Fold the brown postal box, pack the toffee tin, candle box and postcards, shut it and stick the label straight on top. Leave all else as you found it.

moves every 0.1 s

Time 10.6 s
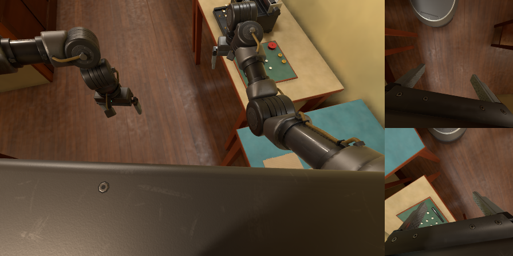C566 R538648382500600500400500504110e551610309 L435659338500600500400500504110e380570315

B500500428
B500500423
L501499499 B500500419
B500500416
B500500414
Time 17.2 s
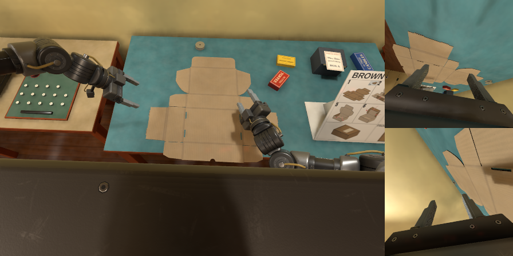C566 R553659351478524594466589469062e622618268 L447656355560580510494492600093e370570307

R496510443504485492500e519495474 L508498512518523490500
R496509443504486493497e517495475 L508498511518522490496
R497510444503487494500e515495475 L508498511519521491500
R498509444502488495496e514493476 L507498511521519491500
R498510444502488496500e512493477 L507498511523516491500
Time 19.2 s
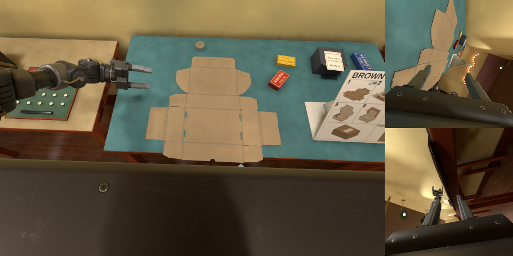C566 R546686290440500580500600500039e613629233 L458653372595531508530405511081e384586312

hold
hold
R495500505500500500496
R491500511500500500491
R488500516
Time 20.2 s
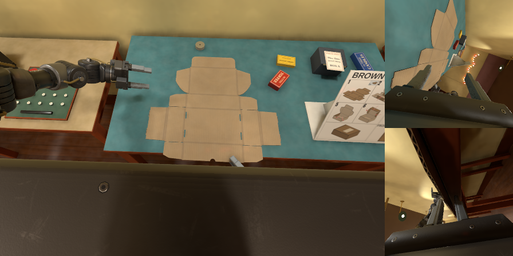C566 R540687299440500580500600500019e610631239 L458653372595531508530405511081e384586312

R499500501
hold
hold
R500500501498500500500
R500496502490500500500
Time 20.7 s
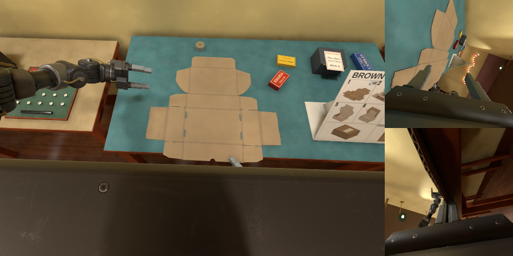C566 R540686299440501580500600498002e610631239 L458653372595531508530405511081e384586312

R500492503481500501500
R501487505472500502500
R501484507465500502500
R501483508461499502500e544459533
R500484509460499502500
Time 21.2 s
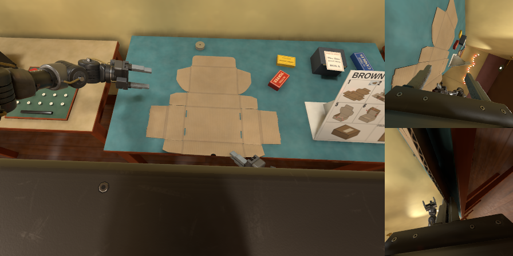C566 R540679302440539569497586449002e629617248 L458653372595531508530405511081e384586312

R500486510459499502500
R500487512459499502500
R500489513460498502500
R501491515460498502500
R502495516459499502500e496463561
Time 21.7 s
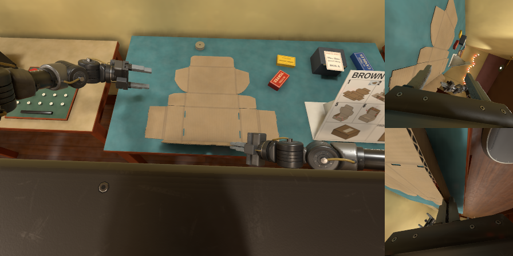C566 R539673309436571531495536407003e639597271 L458653372595531508530405511081e384586312

R503498517459499501500e486469560
R503502518459500501500e478478555
R504505517459500500500
R504509517459500500500
R504512516460500499500
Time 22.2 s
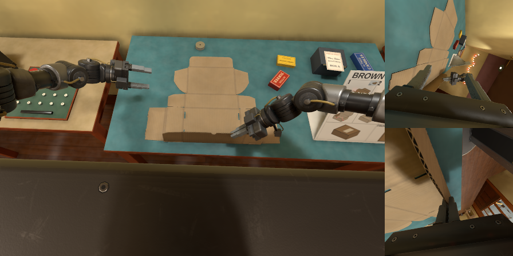C566 R541672318433571479496469405003e629587297 L458653372595531508530405511081e384586312

R503515514460500499500
R502516511463500499500
R501516509467500499500e427510538
R500514508474500498500e426509530
R499509506486500498500e451507516
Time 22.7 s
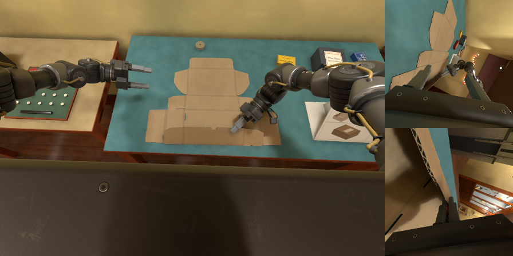C566 R541676324432548444498423436002e598591316 L458653372595531508530405511081e384586312

Re478505505
hold
R501505499
R501503495507500498500
R501500491517500498500
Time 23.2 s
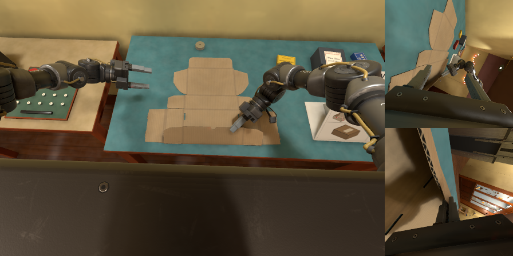C566 R541676324433551447497426432002e595591317 L458653372595531508530405511081e384586312

R501497486527500498500
R502495485535500497500
R501495483538501497500
R501497482538502498500
R502496480536501501500
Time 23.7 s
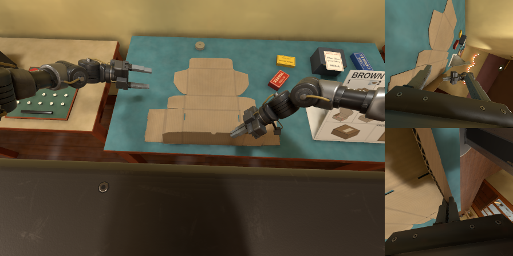C566 R540672317435574484496476403003e627588299 L458653372595531508530405511081e384586313

R503494479532501503500
R506490479527499507500
R507484478522497511500 L502500501
R509479478515496514500 L508502501
R510477479509496515500 L515505501
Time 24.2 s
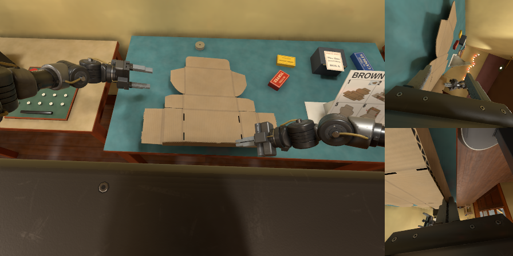C566 R543664306424564510500515401002e643588276 L460653373595531508530405511081e384587313

R510477483506496515500 L519507502
R510480486504496513500 L519507502
R506488491502497509500 L513504501
R503495496 L505502500
R500499498
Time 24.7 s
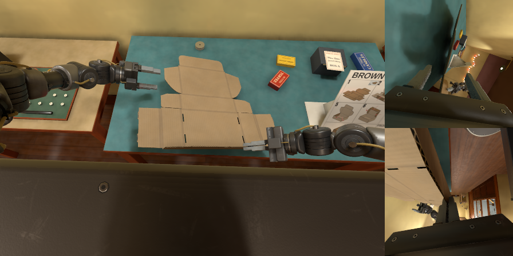C566 R547658301415552509502520402002e648584267 L466656373595531508530405511081e389589314

hold
hold
hold
L512504501500499500496
L524508502500499500491
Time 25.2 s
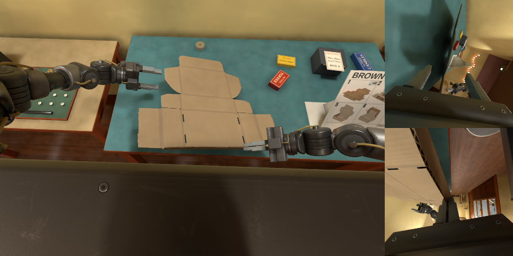C566 R547658301415552509502520402002e649584267 L469657373595531508530405511081e390590314

L535511502500500500500
L538511504500500500486
L537512504
L533511503500500500483
L528509502
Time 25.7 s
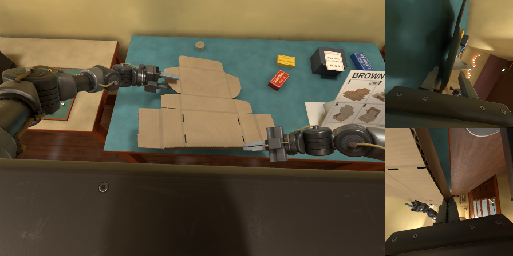C566 R547658301415552508502520402002e648584267 L486662375595531508530405511045e403596318

L523507502500500500460
L513505501500500500460
L505502500500500500469
L500500500
hold
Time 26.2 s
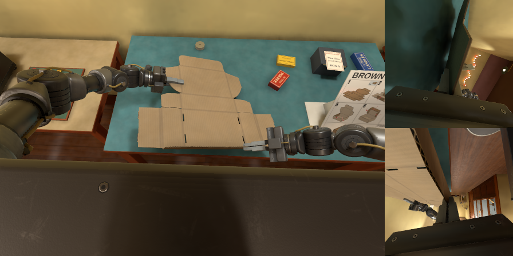C566 R547658301415552509502520402002e649584267 L491664375595530508530405511003e409598318

hold
L500499500501500501500
L502492500506501501500
R499500500 L505485501512503501500
R498501500500500499500 L507477500519506501500
R497503500500500498500 L509474498524507501500
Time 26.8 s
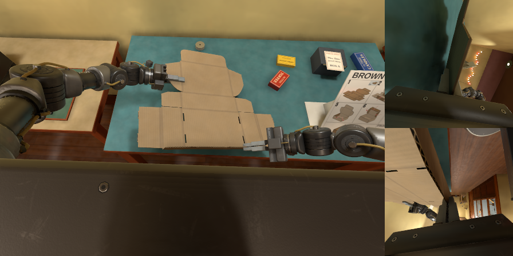C566 R547658301415552508502520402002e648584267 L493659375595530508531405496003e406594320

R496506500501500496500 L508472493530508499500
R494508500501500494500 L507475488533509497500
R491511500501500492500 L502482481536509495500e487495497
R489515501502500491500 L498491476538509493500e490503493
R486518503502501490500 L492501471539508492500
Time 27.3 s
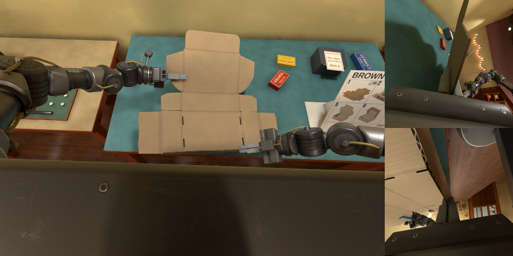C566 R544664300422562508505519402002e646587270 L495648369598519510522422441003e399590319

R483518506503502489500 L489508469539508492500
R481516511503503490500e481515521 L487512469540508493500
R481514516504504491500 L488514471540507494500
R481511519503504494500 L490511474537507496500
R482507520502505496500 L492507478532507499500
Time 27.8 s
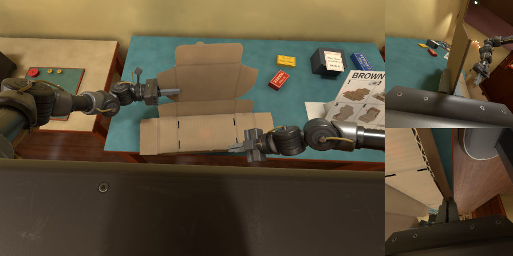C566 R536671304434574511505519402002e637593280 L488652356600501506506477403003e398601312

R483506521502505498500 L494504486523506500500
R484506522502506498500 L495505491514506500500
R486506522501506498500 L495508493508505500500
R487506521501505499500 L495509492507505500500
R488506518502505499500 L496513490506504500500
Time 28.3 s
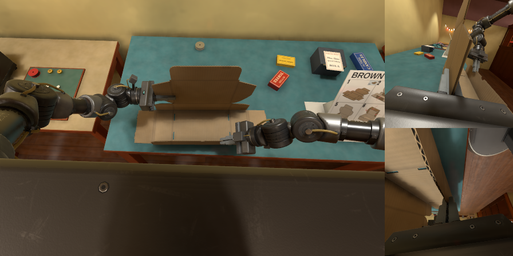C566 R529671312435575515499519402002e631596287 L484653352600500498498507400003e398601312

R489506516 L496516490504504500500
R491506514 L496519490503503500500
R493506512502502499500 L497520490502502500500
L498520491502500500500
R497506506 L499516494
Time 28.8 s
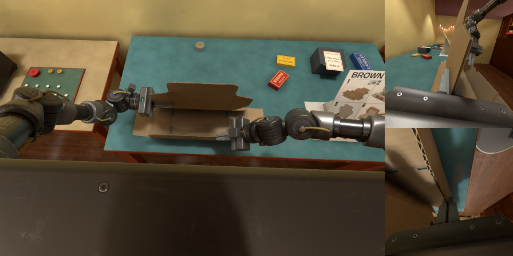C566 R526671316436574519495520402002e628598289 L483658347600500495495518402003e400606309

L500508500497500501500
L500501508492501501500
L501494519487501501500
L501488528484500501500
R499506504501500499500 L502487535483500501500
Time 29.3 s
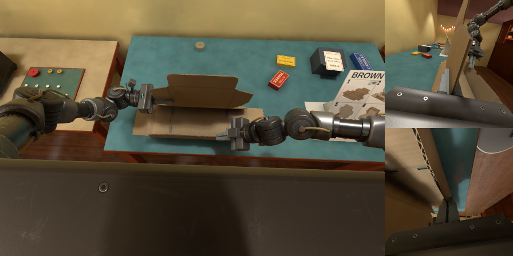C566 R526671316436575519495521402002e628598289 L483656352600500494494507400003e401605311

R499506503502500499500 L502490537483500501500
R499506502503501499500 L502495534486500501500
R499506501503500499500 L502498528489499501500
R500506501502500499500 L502500517
L501500507
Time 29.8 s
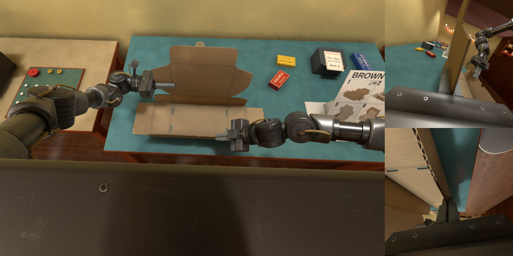C566 R525671316437574522494524403002e628599287 L484652365600500494494487401003e409607313

hold
L500501502499500500500
hold
hold
hold
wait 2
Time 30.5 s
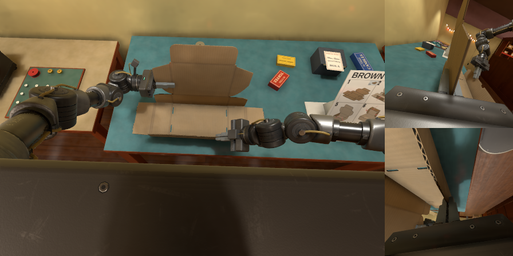C566 R526671316436574522494524403002e629599287 L484652366600500495495486401003e410607313

hold
hold
R500505501500500499522
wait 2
R499502501 L500500501
hold
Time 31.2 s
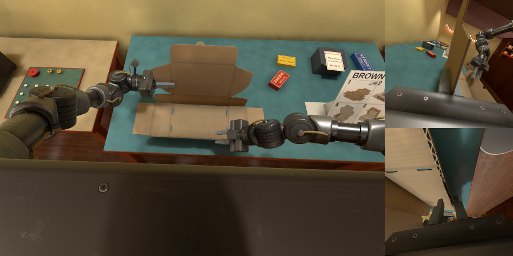C566 R525673315437574522495524403024e628600286 L484653365600500495495486401003e410607312

hold
R505495498
R512486495501500500500
R523479497501500500497
R533476502500499501500
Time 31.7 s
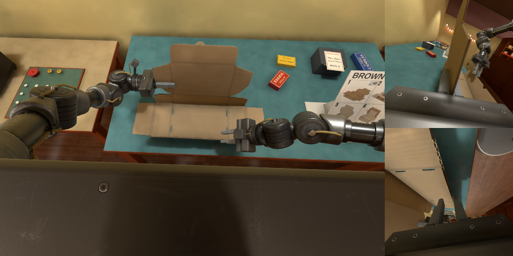C566 R532667314437574523495525403021e633596284 L484653366600499495495486401003e410607312

R540483515497498501494e524467496
R541493529494498501500
R539502540492498501495
R539505544491498501500
R539505543491498501497
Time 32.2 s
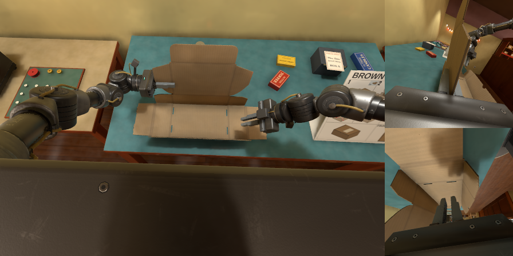C566 R552665330435575512498514401007e639583285 L484653365600499495495486401003e410607312

R539504541491498501500
R538505542491498501493
R536507545491498501500
R528509547491499500500
R518512550492499500500e452498548
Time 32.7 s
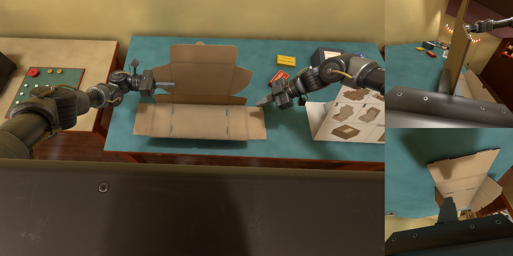C566 R569668353433574499500498400000e630580299 L484653366600500495495486401003e410607312

R502514547494499500500e441501550
R484514539495499500500e436507543
R470513522
R464510500501501499500
R471507481505504499500
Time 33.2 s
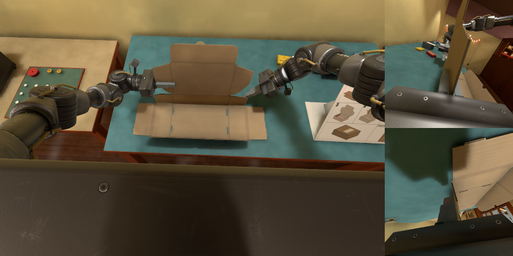C566 R559674364433574495501493400000e609583315 L484652365600499495495486401003e411607312

R483503467508507499500
R489501461511510499500 L501500499
R481500461515513500500
R467499466517515500500e531520454
R456498477517516500500
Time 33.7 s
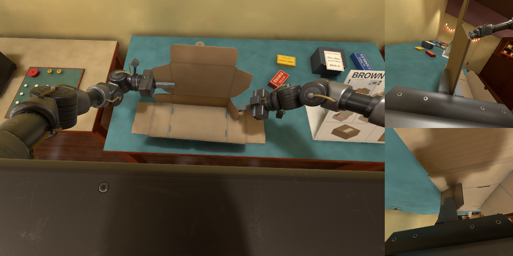C566 R547674348436573525481516403000e629591293 L483652365600500494494486401003e410607313

R452498491516515500500
R453499506515514500500
R460500516514512500500
R472500522511510500500
R482500524508508500500
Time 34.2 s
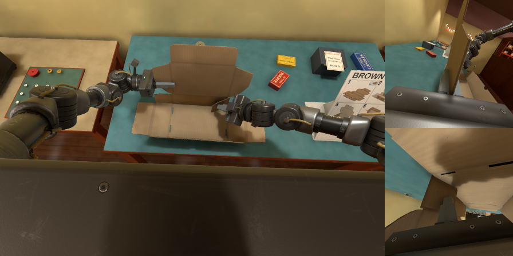C566 R529674353445564553462537415000e622605289 L484653366600500495495486401003e410607312

R488500525506506500500
R491500520505504500500
R495500511
hold
hold
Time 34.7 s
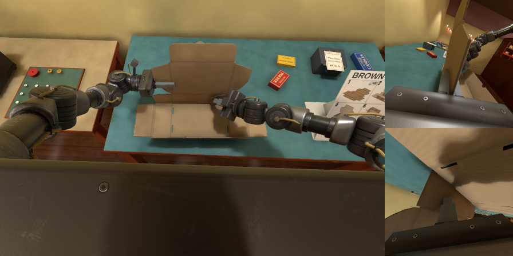C566 R526674359447562559458541419000e616608290 L483653366600499496496486401003e410607312

R501495498499499499500e503494504
R504486490498497498500e511486505
R508476482497495496500
R512471473495493495500
R517472467495492494500
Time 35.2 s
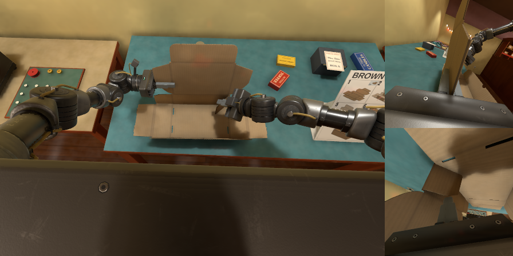C566 R529665351447567552466539415000e622601292 L484653366600499495495486401003e410607312

R522482458495492494500
R526492450494492494500
R528498446494492494500
R528499446494492494500e528481479
R527501446494492495500e525481478
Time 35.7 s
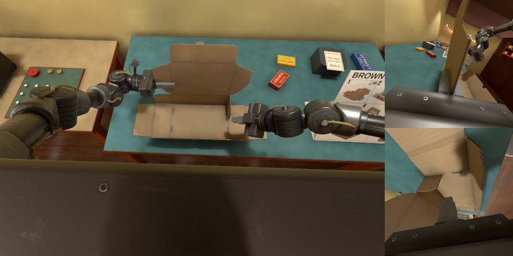C566 R542661327449577538482534408000e636591284 L484653366600500495495486401003e410607312

R528501446494492495500e524482476
R528502447495492494500e522483475
R523509454495493495500
R513523467496495497500
R505534483498497498500
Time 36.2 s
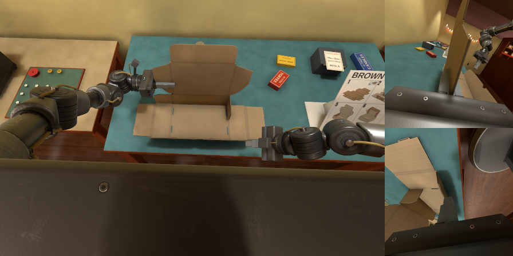C566 R552665306451583527494528404000e645586272 L484653366600500495495486401003e410607312

R500537497
R500530510500500500511
R501518521
R501505528500500500532
R497497529
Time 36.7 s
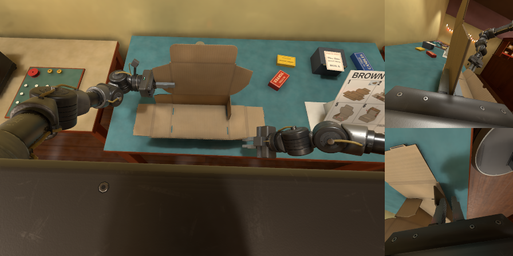C566 R553677313451583526495527404021e641592274 L484653366600500495495486401003e410607312

R489494525500500500538
R480494520
R472496513500500500515
R466497509e477510524
R463498505500500500492
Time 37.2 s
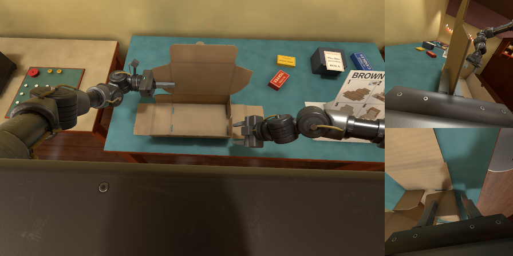C566 R541675321451583526495527404058e634595284 L484653366600500495495486401003e410607312

R463500501
R467501496500500500474
R472502493
R478502492501500500473
R484503490
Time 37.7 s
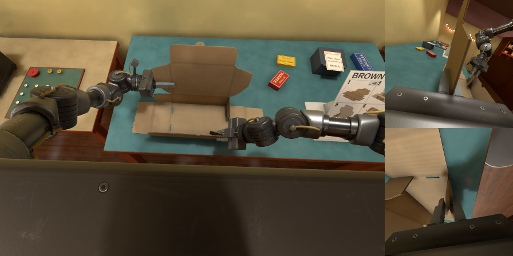C566 R527676318451583526495528404012e624601290 L483653366600500495495486401003e410607312

R489502492500500500500
R494501496
hold
hold
R501499503500500500522
R505498506
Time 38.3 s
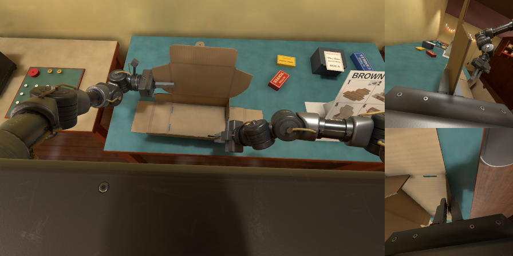C566 R525676317452584526495527404011e622603290 L483653366600500494494486401003e410607312

R511497509501500501538
R518498509
R525498508500500500522
R530498506e520484493
R532499504e521484490
